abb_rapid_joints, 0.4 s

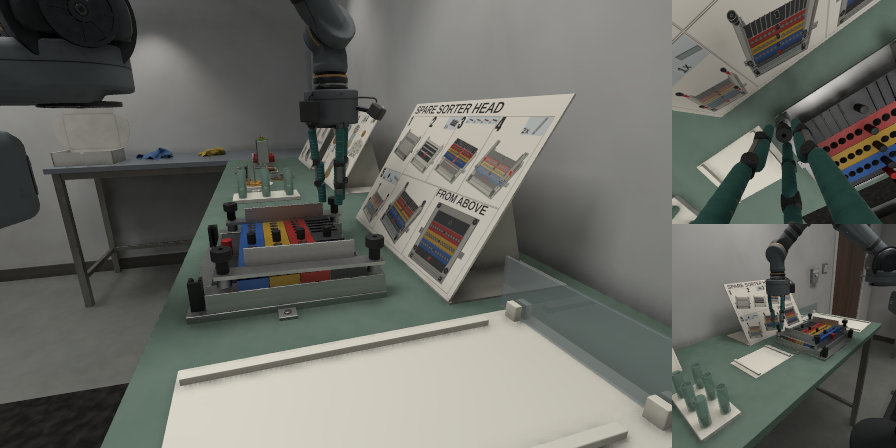R joints 14 -20 41 96 -13 49 -165, 612 6 91, 1 0 -100, -36 -93 0, 32. Torso joints 813. Base. Camera 136 -510 248, 65 70 -30, 73 -69 -2
MoveAbsJ [14.0,-20.4,41.2,96.0,-13.2,49.4,-165.0], vmax, fine, tool0;
g_MoveTo 31.8;
Set_torso [812.9];
Set_base [0.0,0.0,0.0];

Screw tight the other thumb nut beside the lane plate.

MoveAbsJ [8.7,-13.2,40.4,97.7,-13.1,48.3,-115.4], vmax, fine, tool0;
g_MoveTo 12.6;
Set_base [0.1,0.1,0.0];
